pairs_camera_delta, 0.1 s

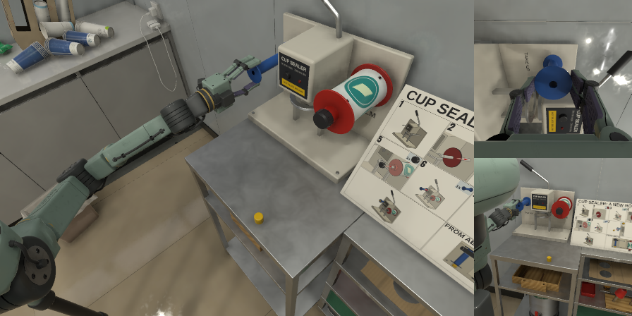R 43 -237 768, 78 -54 31, -14 -64 -76, 61. Base. Camera 1446, -13 -64 -75

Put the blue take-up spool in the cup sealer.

position x=+19 y=-13 z=+7 rotation rx=+0.2 ry=+0.0 rz=-0.2 grip=-12 | base forward=+0 left=+0 turn_left=+0.0
